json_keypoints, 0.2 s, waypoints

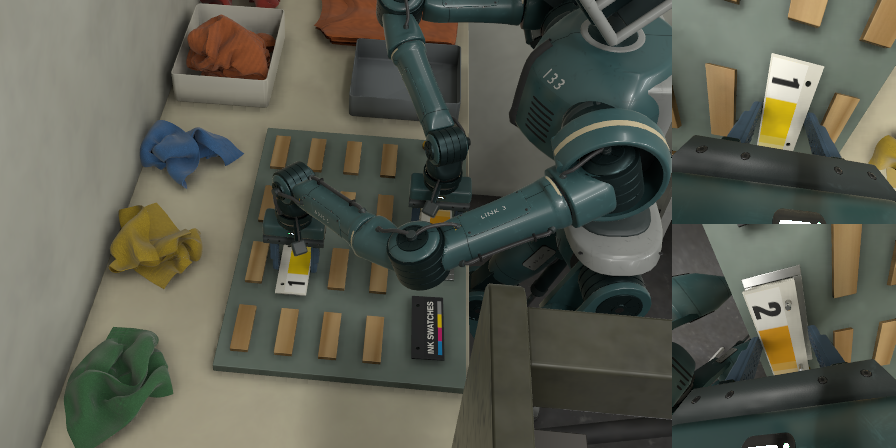R 275 41 77, 0 -1 -100, 100 -5 0, 65. L 538 110 37, 1 1 -100, 100 -6 1, 61. Base. Camera 439 1241 1334, 1 -69 -72, -100 -4 2
{"right": {"points": [274.7, 42.2, 196.7, 232.7, 43.5, 76.6, 317.3, 39.0, 76.8]}, "left": {"points": [537.1, 108.4, 156.5, 578.2, 107.0, 36.7, 497.4, 112.1, 36.3]}, "base": [0.0, 0.0, 0.000]}

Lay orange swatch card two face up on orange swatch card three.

{"right": {"points": [273.3, 41.7, 195.7, 227.7, 43.3, 75.5, 319.6, 38.2, 75.8]}, "left": {"points": [537.2, 108.5, 156.7, 573.5, 107.4, 36.9, 502.3, 111.8, 36.5]}, "base": [-0.2, 0.0, 0.000]}
